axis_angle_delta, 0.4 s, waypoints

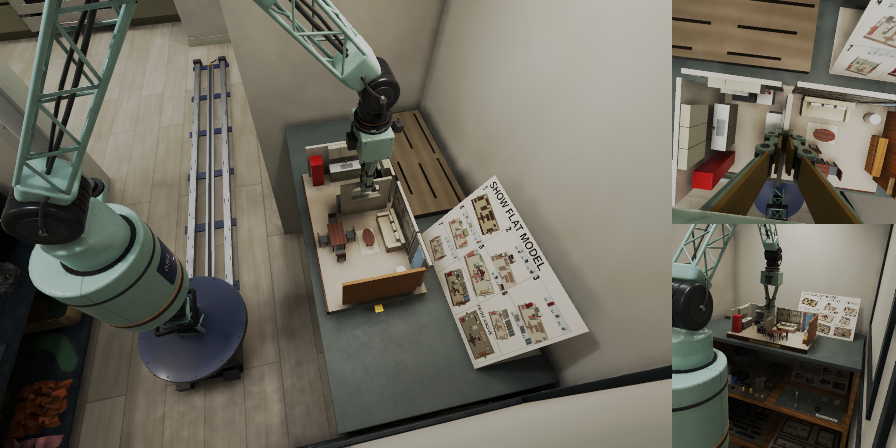R 793 -18 173, 1 2 -100, -8 -100 -2, 6. Base. Camera 540 -605 949, 14 52 -84, 96 -28 -1

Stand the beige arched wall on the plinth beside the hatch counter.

position: 0.3 0.0 -1.0; rotation: -0.15 0.99 0.00 0.7; gripper: 0.0
base: 0.0 0.0 0.0
